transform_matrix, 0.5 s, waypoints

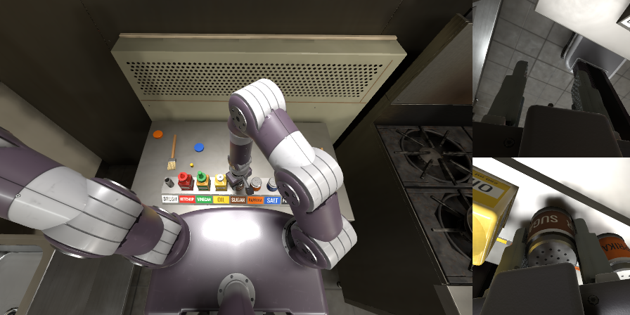R 308 -7 933, 1 1 -100, 59 -81 0, 47. L 169 456 1073, 0 -1 -100, 26 -97 1, 49. Base. Head 0 60. Camera 8 3 1686, 50 0 -87, 0 -100 0
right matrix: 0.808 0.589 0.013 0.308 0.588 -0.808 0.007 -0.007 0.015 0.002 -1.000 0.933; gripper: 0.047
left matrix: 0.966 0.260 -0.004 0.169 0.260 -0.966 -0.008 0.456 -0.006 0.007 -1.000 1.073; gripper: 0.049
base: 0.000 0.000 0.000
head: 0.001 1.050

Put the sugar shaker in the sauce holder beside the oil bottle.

right matrix: 0.808 0.589 0.013 0.308 0.589 -0.808 0.006 -0.008 0.014 0.003 -1.000 0.929; gripper: 0.037
left matrix: 0.966 0.260 -0.004 0.169 0.260 -0.966 -0.007 0.456 -0.006 0.006 -1.000 1.073
